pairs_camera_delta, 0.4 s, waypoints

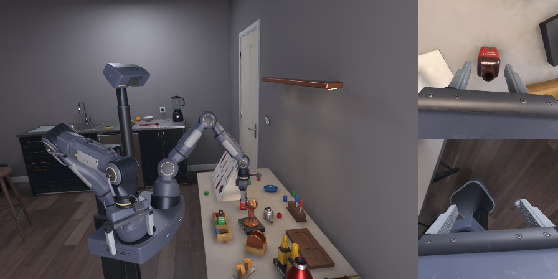R -230 299 766, 4 96 26, -73 21 -65, 110. L 204 341 1511, 4 96 26, -29 26 -92, 58. Base. Camera 808, -4 -96 -26

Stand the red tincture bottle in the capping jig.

R: position x=+0 y=+0 z=-1 | L: position x=+1 y=+12 z=+3 rotation rx=+0.2 ry=-0.6 rz=+0.1 | base forward=+1 left=+0 turn_left=+0.0
